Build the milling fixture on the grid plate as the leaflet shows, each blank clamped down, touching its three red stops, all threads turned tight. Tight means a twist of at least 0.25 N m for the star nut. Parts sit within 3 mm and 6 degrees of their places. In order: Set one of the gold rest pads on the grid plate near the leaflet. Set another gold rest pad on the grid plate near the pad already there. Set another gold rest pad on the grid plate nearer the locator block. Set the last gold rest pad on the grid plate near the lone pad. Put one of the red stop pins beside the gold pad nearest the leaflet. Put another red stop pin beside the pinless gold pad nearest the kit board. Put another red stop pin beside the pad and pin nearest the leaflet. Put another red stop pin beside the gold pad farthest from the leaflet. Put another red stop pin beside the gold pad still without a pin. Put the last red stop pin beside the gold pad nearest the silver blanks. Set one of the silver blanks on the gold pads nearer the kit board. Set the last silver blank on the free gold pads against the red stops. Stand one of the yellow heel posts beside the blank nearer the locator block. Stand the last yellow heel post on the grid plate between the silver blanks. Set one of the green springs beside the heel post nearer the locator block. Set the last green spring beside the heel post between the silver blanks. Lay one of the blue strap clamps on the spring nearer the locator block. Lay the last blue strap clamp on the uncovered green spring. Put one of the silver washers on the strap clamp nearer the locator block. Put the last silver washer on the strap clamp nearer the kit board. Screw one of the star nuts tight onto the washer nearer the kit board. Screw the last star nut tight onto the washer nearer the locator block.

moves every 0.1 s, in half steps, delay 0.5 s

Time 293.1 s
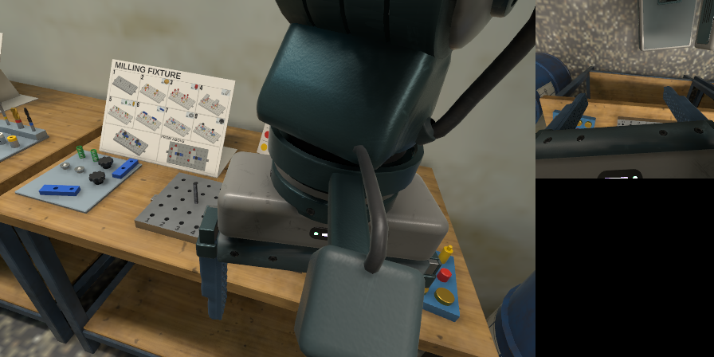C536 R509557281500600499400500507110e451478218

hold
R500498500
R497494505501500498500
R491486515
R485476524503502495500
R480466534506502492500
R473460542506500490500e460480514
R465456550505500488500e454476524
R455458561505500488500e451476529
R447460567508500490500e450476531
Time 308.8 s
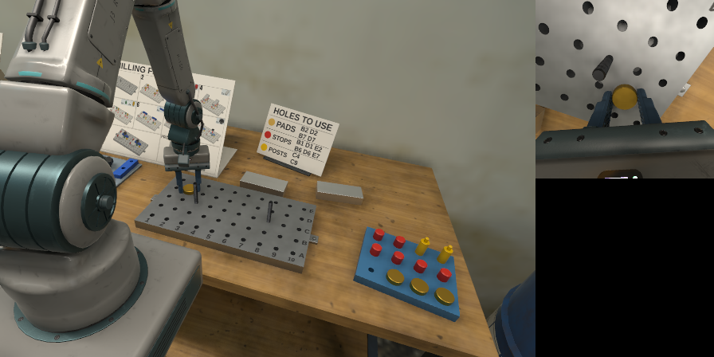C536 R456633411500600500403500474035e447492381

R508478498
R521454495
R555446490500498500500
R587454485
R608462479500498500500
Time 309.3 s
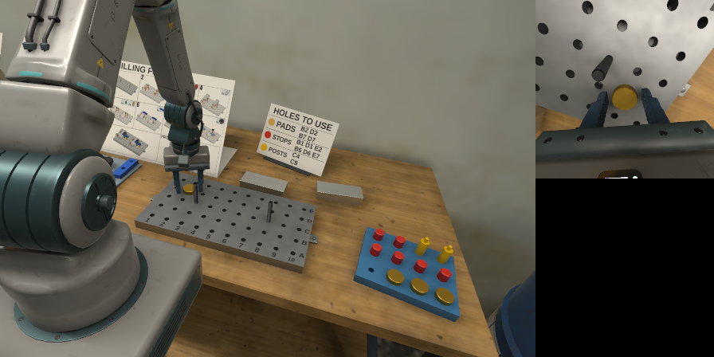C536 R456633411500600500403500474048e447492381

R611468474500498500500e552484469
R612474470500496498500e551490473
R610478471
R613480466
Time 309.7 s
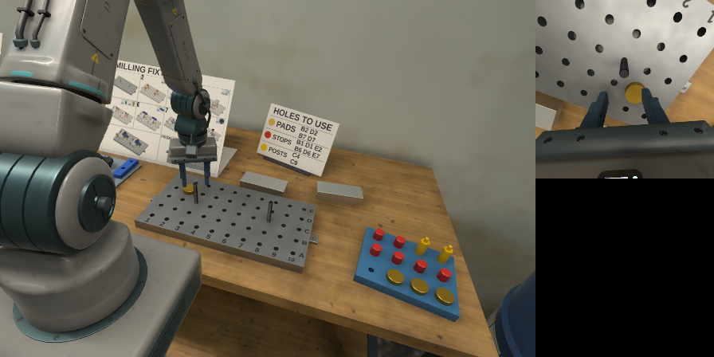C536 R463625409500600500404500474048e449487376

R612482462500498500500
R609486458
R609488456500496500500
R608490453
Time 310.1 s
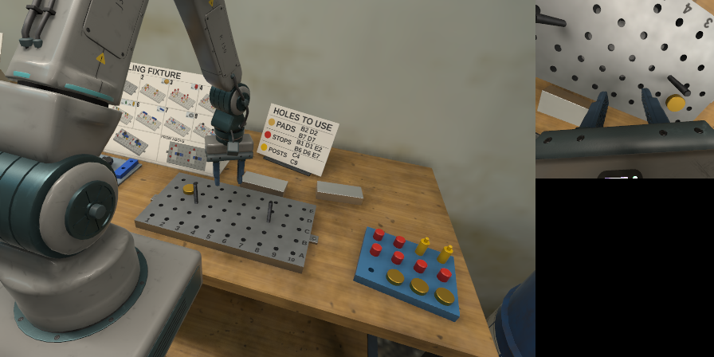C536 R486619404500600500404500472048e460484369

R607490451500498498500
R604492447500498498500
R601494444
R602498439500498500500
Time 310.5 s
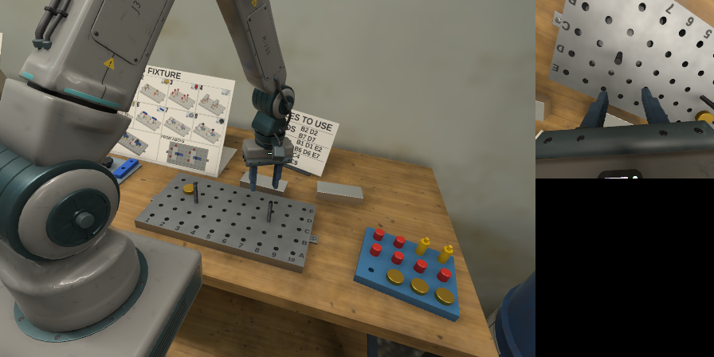C536 R509616396500600500405500470048e473483363

R602500438500496500500e551520475
R600502436
R595504435500498498500
R592508430500498498500
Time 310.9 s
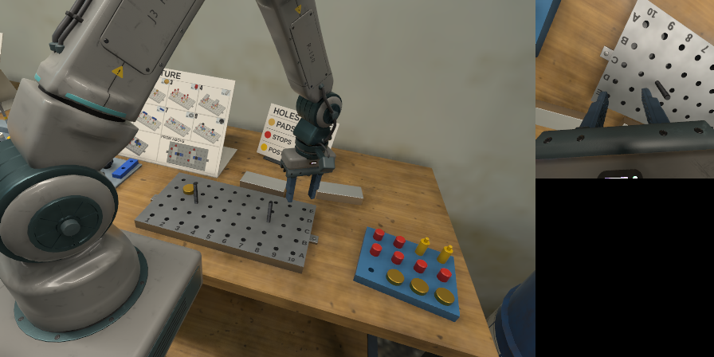C536 R531614386500600500405500468048e485485357

R591510428
R589516426500498500500
R585524427
R572534435500498498500
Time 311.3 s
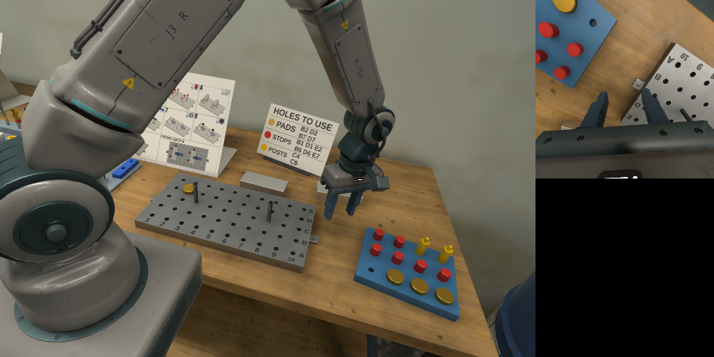C536 R551614373499600500406499467048e496489351

R555542447
R532542469
R512536489
R502520500
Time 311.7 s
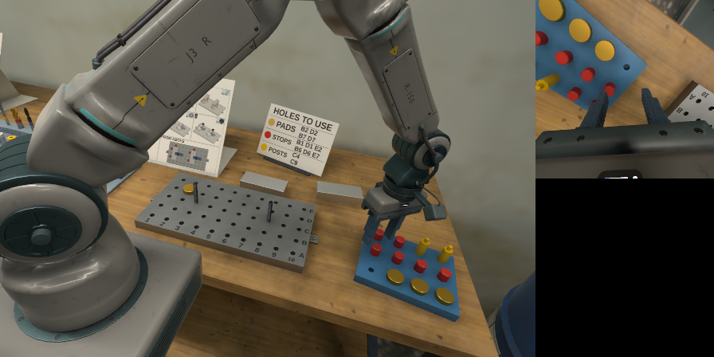C536 R570617358499600500406499465048e507496343

hold
hold
hold
R499516502
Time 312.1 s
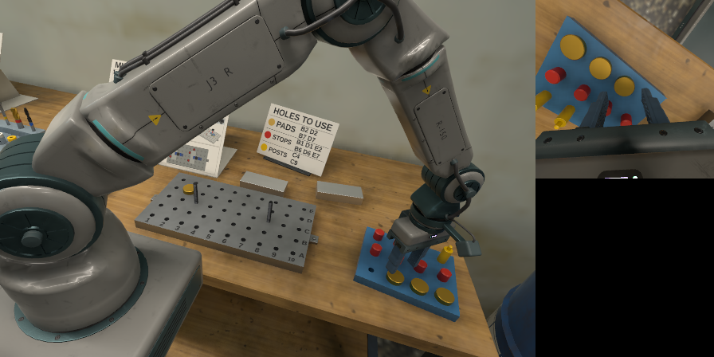C536 R580625349500600500407500464048e517504338

R498534500
R498540500
R500532500502498500500
R500518500
R500506498500500500500
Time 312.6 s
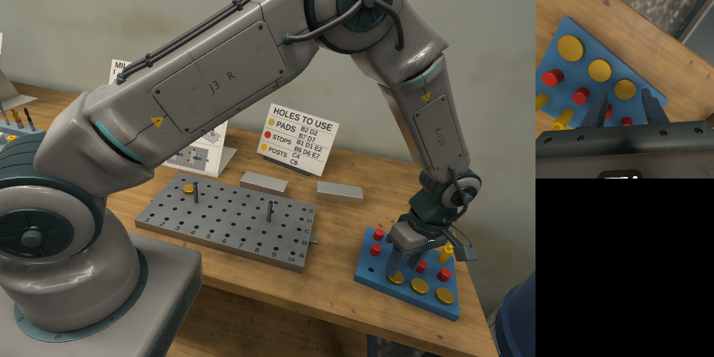C536 R580626349500600500407500464048e518506338

hold
R500498502
R500500500500500500476
R500500500
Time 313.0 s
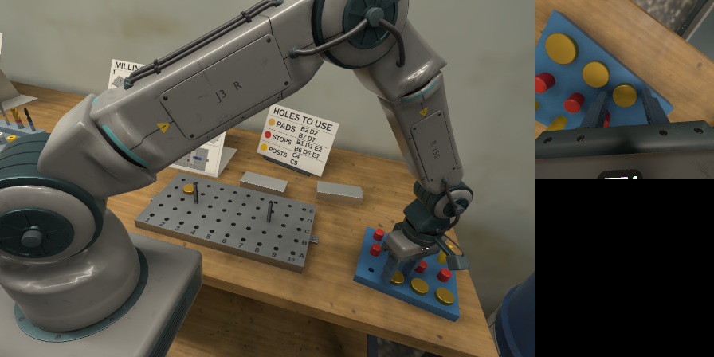C536 R580633349500600500407500464048e521510338

hold
hold
hold
hold
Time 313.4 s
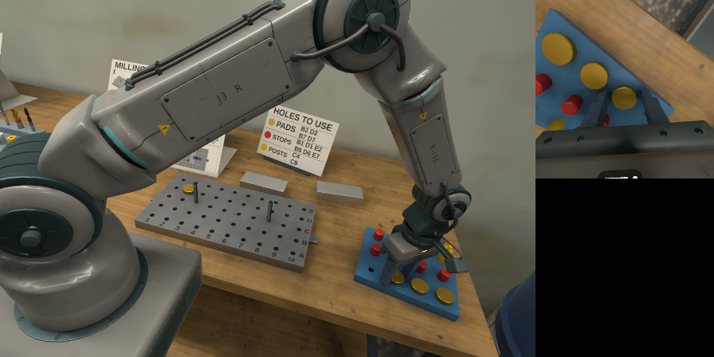C536 R580634349500600500407500464048e521511338

R498476500
R490452502
R460442512
R424448525500502500500
R403456534e434432525
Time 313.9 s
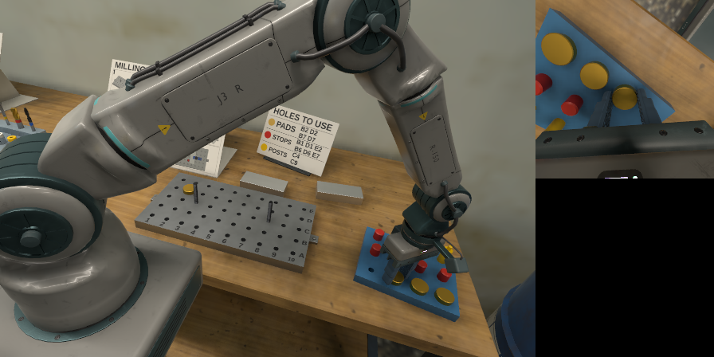C536 R580634349500600500407500464035e521511338

R394464537500502502500
R389472536500502502500
R389476536499504502500
R389480536
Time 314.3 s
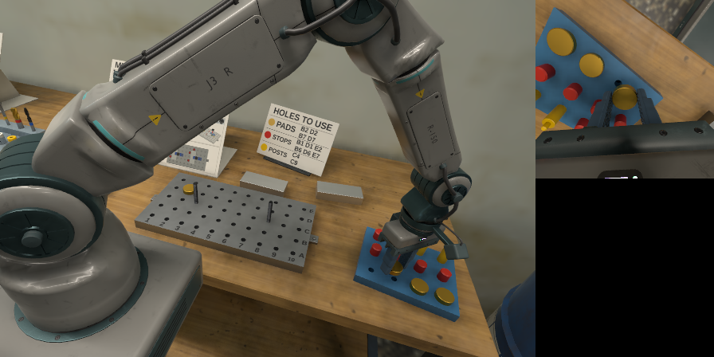C536 R575626351500600500407500464035e517504338

R390484538500502500500
R389486536500502500500
R387486536
R388488538500502502500
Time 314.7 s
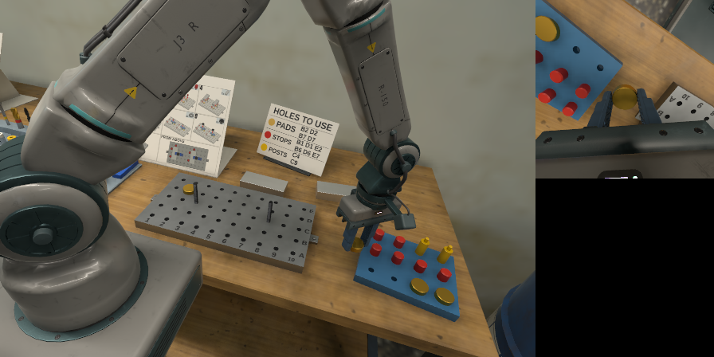C536 R553618358500600500406501466035e503491342

R388490538500504502500
R387494536
R387496536
R388498538500502502500
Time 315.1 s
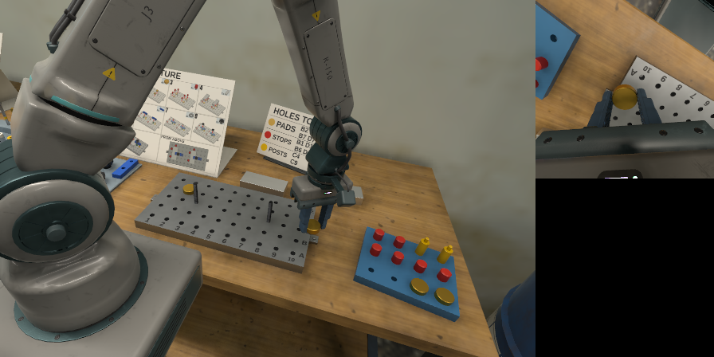C536 R530615365501600500405501468035e489482346

R388498538500504502500
R385502537
R385504537500502500500e432498525
R388508538500502500500e433502527
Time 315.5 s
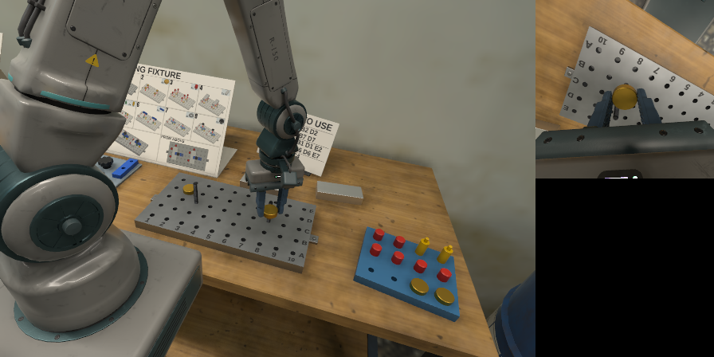C536 R507613373500600500405501469035e476477349

R388512538500502502500e437506528
R389522536500502502500e443512535
R395530532500502502500
R418538527500502500500
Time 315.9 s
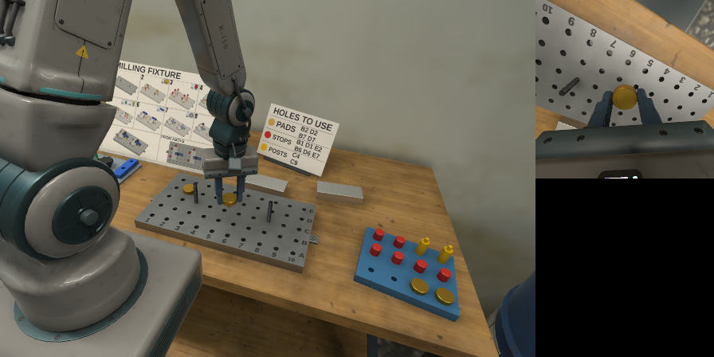C536 R483614381500600500404500471035e463474352

R445544518
R476542510500502502500
R493532504
R500518500
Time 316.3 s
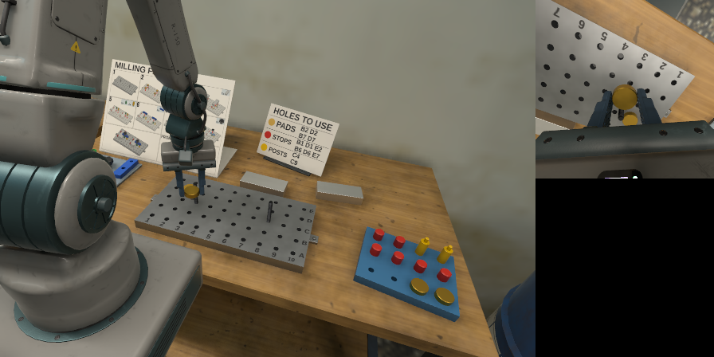C536 R460617388500600500404500473035e449475359

hold
hold
hold
R502506500
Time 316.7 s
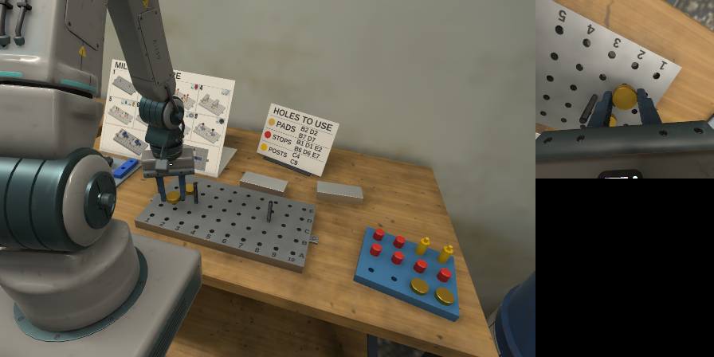C536 R451626391500600500403500474035e443481369

R502514500
R500518500
R500518500
R500518500
R500520500
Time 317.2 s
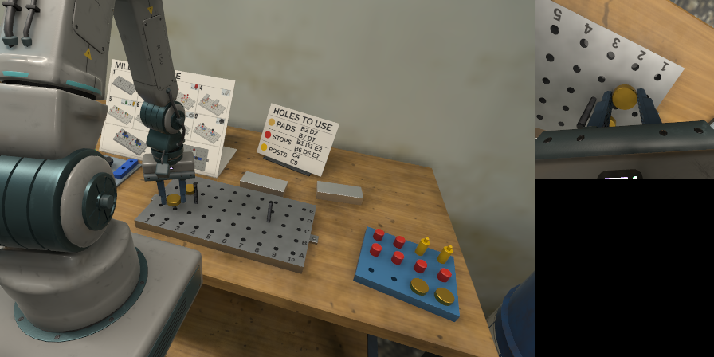C536 R451627391500600500403500474035e445483371

hold
R500504500
hold
hold
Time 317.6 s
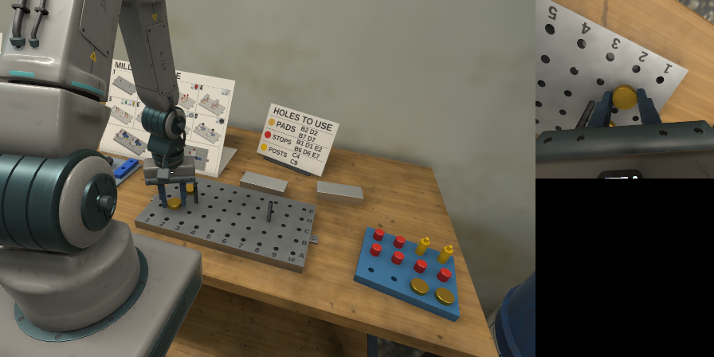C536 R451631391500600500403500474035e447485374

R500502500500498500513
hold
R500502500500500500500
hold
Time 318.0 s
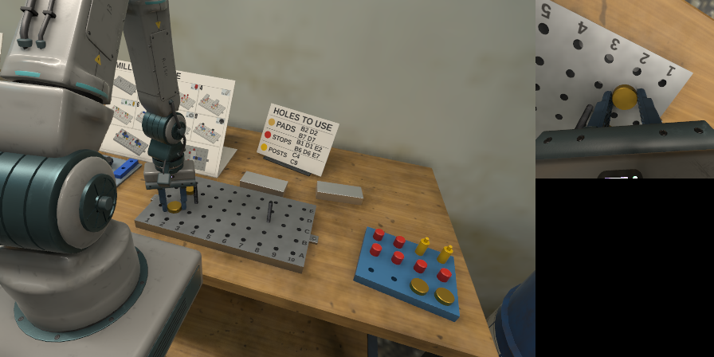C536 R451633391500600500403500474035e448487376

hold
hold
R508478498
R521456493
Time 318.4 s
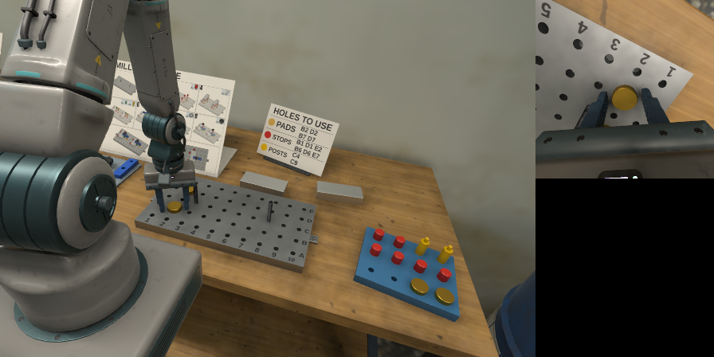C536 R451633391500600500404500473048e448488377

R551448481500498500500
R582456471
R601466467500498500500
R606472463
R606476463500498498500
